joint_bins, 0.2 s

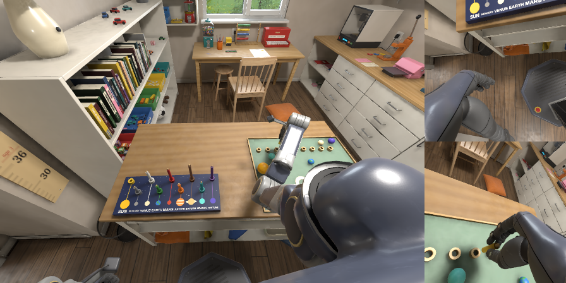R joints 35 36 22 70 -11 -66 -4, 451 -621 113, 0 0 -100, 60 -80 0, 4, tips 15 37 125, 24 56 125, 7 57 126, -10 41 61, -21 40 55. L joints 10 -25 0 140 0 -110 0, 187 213 136, -52 -9 -85, -84 -14 53, 96, tips 15 12 123, 21 -106 124, 4 -106 125, -13 -107 122, -28 -104 102. Torso joints 649. Base. Head -26 48. Camera 103 -37 729, 60 -30 -74, -45 -90 0

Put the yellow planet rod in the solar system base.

120 118 126 143 133 123 128 0 128 128 128 128 128 128 128 128 128 128 128 128 128 128 128 128 128 128 128 128 128 128 255 128 128 128 128 128 128 128 128 128 128 128 128 128 128 128 128 128 128 128 128 128
